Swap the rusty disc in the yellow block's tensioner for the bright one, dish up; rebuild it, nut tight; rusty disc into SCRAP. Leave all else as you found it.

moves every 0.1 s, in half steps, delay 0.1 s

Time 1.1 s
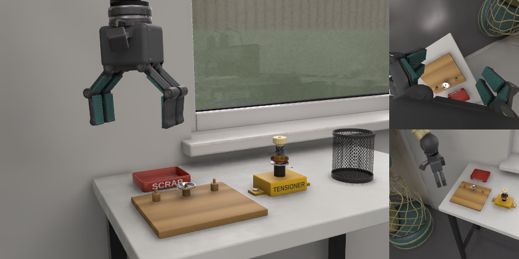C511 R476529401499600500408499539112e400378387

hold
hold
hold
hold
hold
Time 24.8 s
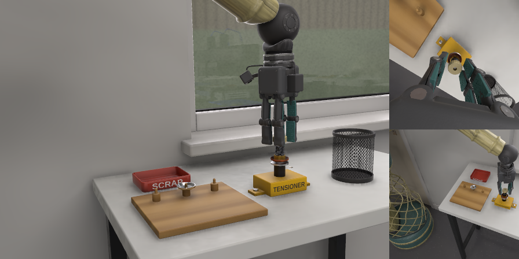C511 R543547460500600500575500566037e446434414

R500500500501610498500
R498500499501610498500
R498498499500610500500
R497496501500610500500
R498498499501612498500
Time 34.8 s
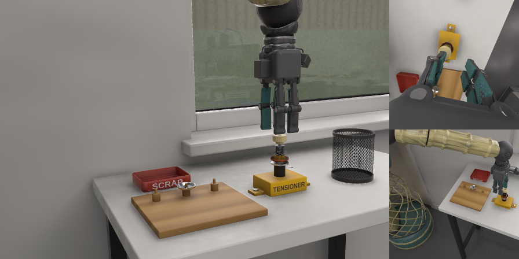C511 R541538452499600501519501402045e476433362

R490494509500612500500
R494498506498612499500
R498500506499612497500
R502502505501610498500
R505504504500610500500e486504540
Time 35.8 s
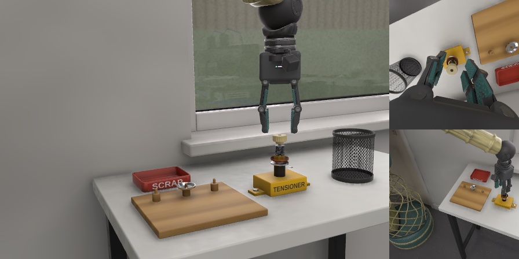C511 R543539455499600501406499533045e462424385

R495496509499610497500
R497498508501610498500
R502500507501612498500
R507502505500612500500
R509508503500610500500
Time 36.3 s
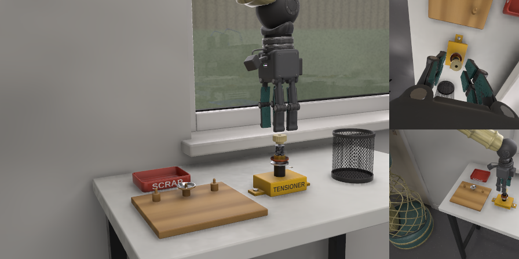C511 R543539458500600500481500598045e453425400

R505506504500610500500
R499498508500610500500
R497496508501612498500
R499498504501612498500
R502502501500612500500
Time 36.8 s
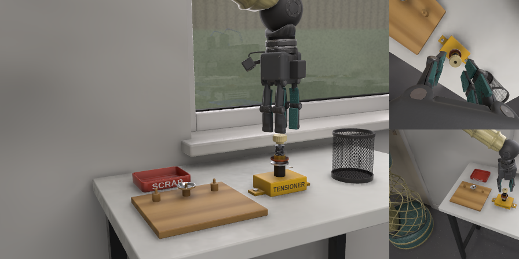C511 R544540459499600500575500566045e446431413

R501502503500612500500
R499502502501610498500
R497498503501604498500
R497496501500566500500
R498498499
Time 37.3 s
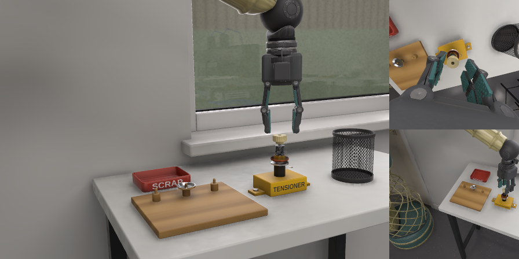C511 R544540460499600500596501474045e440437423

hold
hold
hold
hold
R495504502501500498500
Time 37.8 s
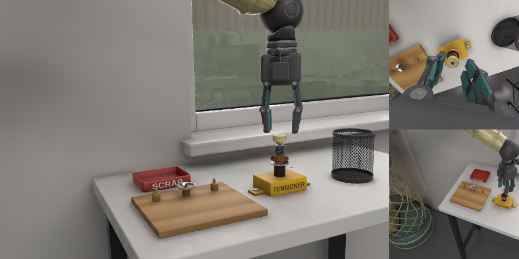C511 R545540459499600500595501470045e439437423

R493514502499500497500
R493518502499500497500
R497516503
R497514501
R498514499
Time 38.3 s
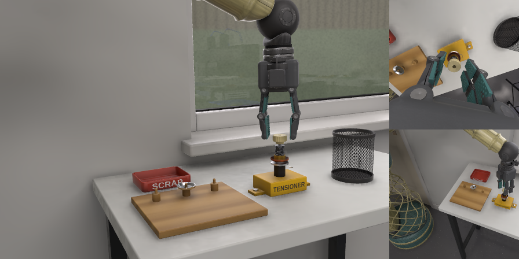C511 R544544460501600500595499470045e439438425

R498508499
R500502500
R500498500500500500478
hold
R498498499
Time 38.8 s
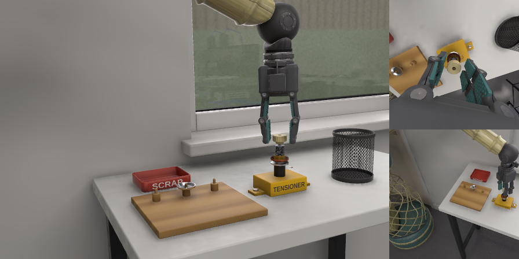C511 R544546460500600500595500470033e439440425

hold
hold
R498498499500500500495
hold
hold
R498498499500456500500
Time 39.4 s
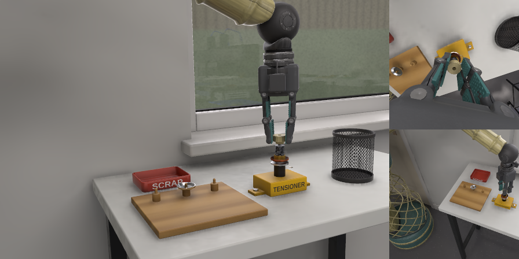C511 R544546460500600500595500470026e439439425

R498498499498414499500
R498498499497398501500
R498498499497396501500
R498496499497396501500
R498496499497396501500e522486467
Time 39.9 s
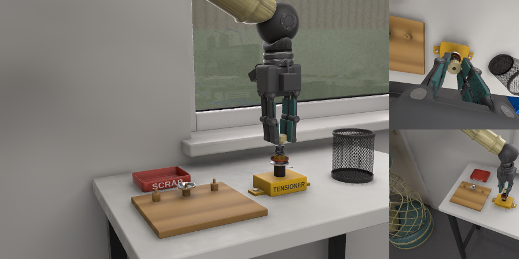C511 R544546460501600500592499538026e443435418

R498496499497396501500
R498496499496396501500
R500498500496396501500
R498498499497398501500
R498498499499396502500
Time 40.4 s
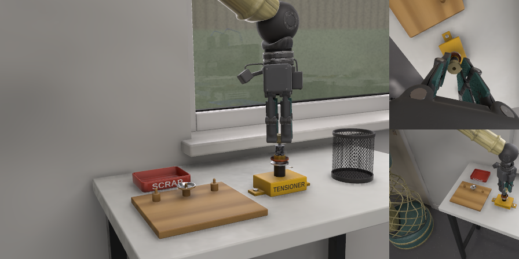C511 R544546460501600500520500598026e450431409

R498496499500396500500
R498496499498396499500
R498498499498396499500
R498498499497398501500
R498498499497398501500
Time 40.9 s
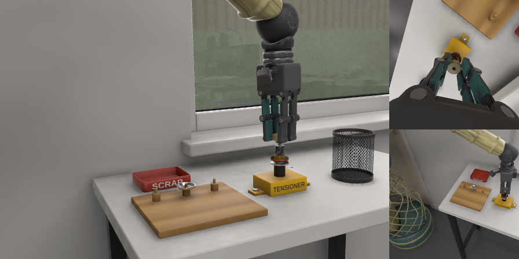C511 R544545460501600500430501572026e458430397

R500498500497398501500
R498498499499396502500
R498498499500396500500
R498498499500396500500
R498496499498396499500
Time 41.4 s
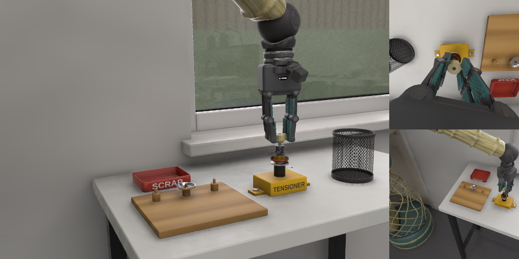C511 R544545460500600500400500493026e466432386

R498498499498398499500
R498498499497398501500
R497498501499396502500
R498498499499396502500
R498498499498396499500
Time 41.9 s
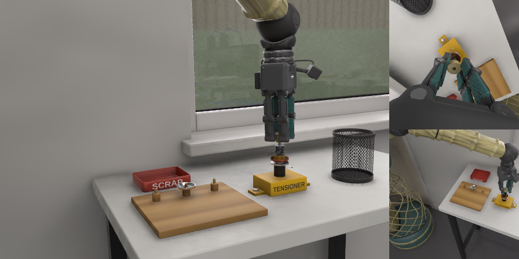C511 R544545460500600500459500409026e472436377

R497498501498396499500
R497498501499398502500
R497498501499398502500
R498498499500404500500
R498498499500440500500
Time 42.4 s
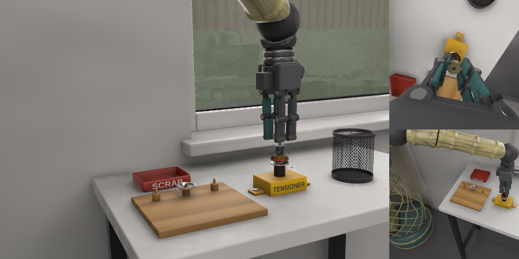C511 R544544460500600500552500414026e477442370

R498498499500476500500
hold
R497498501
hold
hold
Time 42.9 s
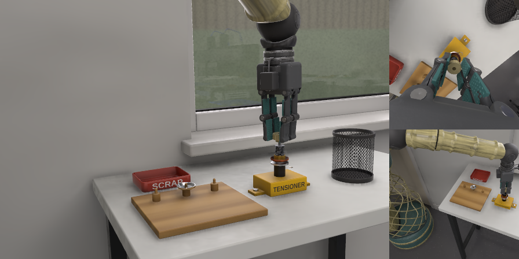C511 R544544460500600500573500432026e478443368

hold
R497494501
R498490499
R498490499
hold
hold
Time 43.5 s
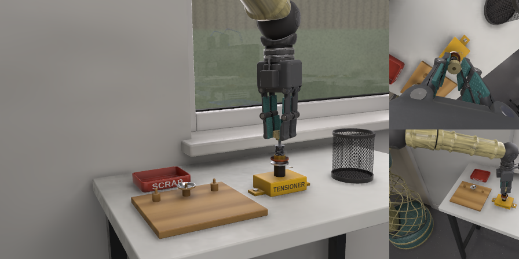C511 R544543460500600500573500432027e478442368

hold
R497490501
R497484497
R495484477500504500500
R497490454500508500500
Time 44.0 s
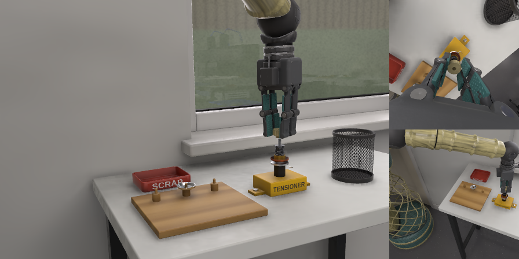C511 R544542460500600500573500432026e478442368

R497498429500510500500
R496512414500510500500e513490420
R495538418500510500500e516504425
R495566430499510502500
R497586453497508501500
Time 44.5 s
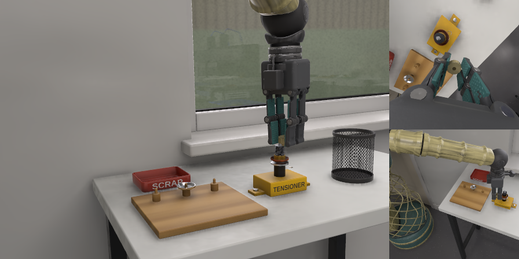C511 R543544442501600501567500426026e481439350

R499594472498506499500
R498584487
R496564492501502498500
R497540497
R496524499
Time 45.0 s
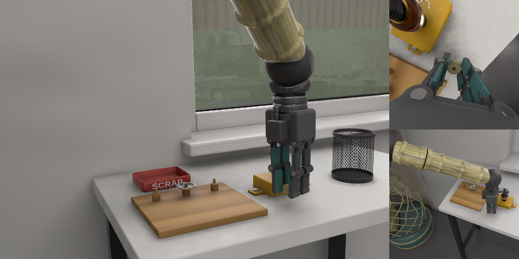C511 R543567434501600500563499422026e484446350

hold
R495500502
hold
R497498501
hold
